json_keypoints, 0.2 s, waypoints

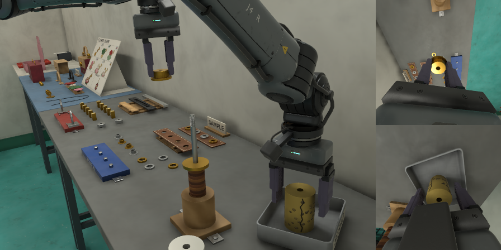R 465 -155 55, 0 0 -100, 46 -89 0, 78. L 321 144 282, 0 0 -100, -97 23 0, 34. Base. Camera 67 -605 417, 36 87 -33, 91 -41 -7
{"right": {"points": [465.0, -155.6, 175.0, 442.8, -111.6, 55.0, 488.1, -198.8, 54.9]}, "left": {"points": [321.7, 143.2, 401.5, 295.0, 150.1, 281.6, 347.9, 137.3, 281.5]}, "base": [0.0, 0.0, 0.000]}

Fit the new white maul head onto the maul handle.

{"right": {"points": [463.0, -156.5, 209.2, 440.8, -112.5, 89.3, 486.0, -199.7, 89.2]}, "left": {"points": [321.6, 143.1, 402.3, 299.9, 148.8, 282.3, 343.1, 138.4, 282.3]}}
